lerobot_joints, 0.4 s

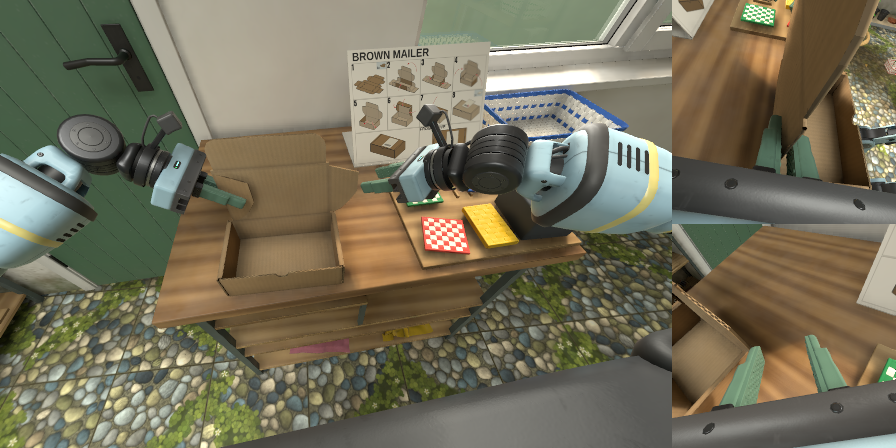R joints 102 58 -77 117 62 -39 23, 579 -159 133, 59 57 -58, 68 -73 -1, 44. L joints 95 37 -58 81 115 -73 -62, 576 101 130, -9 -82 -57, -99 11 0, 7. Torso joints 357. Base. Head -10 50. Camera 207 -14 472, 63 -11 -77, -18 -98 0
{"right_j1.pos": 102.2, "right_j2.pos": 58.1, "right_j3.pos": -77.5, "right_j4.pos": 116.7, "right_j5.pos": 62.1, "right_j6.pos": -38.8, "right_j7.pos": 23.0, "right_grip.pos": 40, "left_j1.pos": 94.9, "left_j2.pos": 36.5, "left_j3.pos": -58.2, "left_j4.pos": 81.1, "left_j5.pos": 115.0, "left_j6.pos": -72.9, "left_j7.pos": -62.2, "left_grip.pos": 7, "t1.pos": 356.7, "forward.pos": 0.0, "left.pos": 0.0, "turn_left.pos": 0.0, "pan.pos": -10.2, "tilt.pos": 50.5}

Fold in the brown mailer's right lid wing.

{"right_j1.pos": 101.5, "right_j2.pos": 53.8, "right_j3.pos": -77.2, "right_j4.pos": 114.6, "right_j5.pos": 60.7, "right_j6.pos": -37.9, "right_j7.pos": 21.9, "right_grip.pos": 40, "left_j1.pos": 94.8, "left_j2.pos": 36.6, "left_j3.pos": -58.2, "left_j4.pos": 81.3, "left_j5.pos": 115.0, "left_j6.pos": -72.8, "left_j7.pos": -62.1, "left_grip.pos": 0, "t1.pos": 356.8, "forward.pos": -0.1, "left.pos": -0.2, "turn_left.pos": 0.0, "pan.pos": -10.1, "tilt.pos": 50.3}
